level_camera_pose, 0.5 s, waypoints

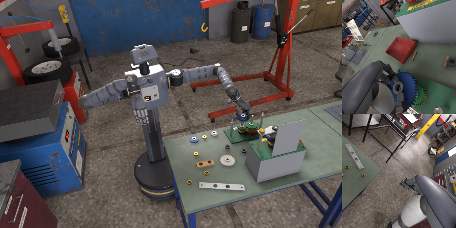R -231 820 1089, 0 100 0, 33 0 -94, 96, tips 15 -12 123, 21 106 124, 4 106 125, -13 107 122, -28 104 102. L 408 1062 1324, -1 100 1, -92 -2 39, 12, tips 17 -28 107, 17 -65 108, 6 -45 63, -10 -42 56, -22 -42 51. Base. Camera 1230, -5 60 80, 100 9 0
R442705522500600500533500406096t500500500i500500500m500500500r500500500l500500500 L602766581499600501408498539012t500500500i500500500m500500500r500500500l500500500 B500500500

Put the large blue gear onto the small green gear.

L602767581499600501408498539000t504475487i505523486l501501501
